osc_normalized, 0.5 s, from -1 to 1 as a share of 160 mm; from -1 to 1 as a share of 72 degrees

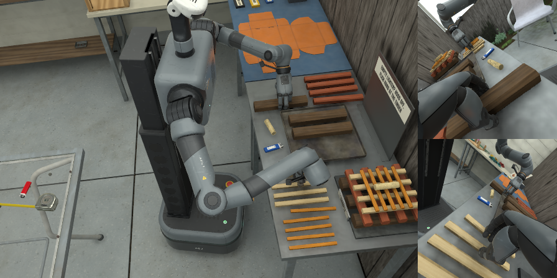R 471 -217 865, 0 0 -100, -21 98 0, 22, tips 17 27 124, 25 66 124, 6 66 125, -13 40 67. L 397 207 847, 1 0 -100, -22 97 0, 50, tips 16 -13 124, 27 -80 125, 6 -81 124, -13 -40 67. Base. Camera 350 -1026 2100, -15 61 -77, 99 14 -9

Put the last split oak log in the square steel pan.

[0.000, 0.000, 0.000, 0.000, 0.000, 0.000, 0.54, 0.000, 0.000, 0.000, 0.000, 0.000, 0.000, 0.000, 0.000, 0.000, 0.000, 0.000, 0.000, 0.005, -0.027, -0.003, 0.000, 0.000, 0.000, 0.44, 0.013, -0.096, -0.018, -0.005, 0.039, -0.005, 0.000, 0.039, -0.011, 0.003, 0.000, -0.019, 0.000, 0.000, 0.000]
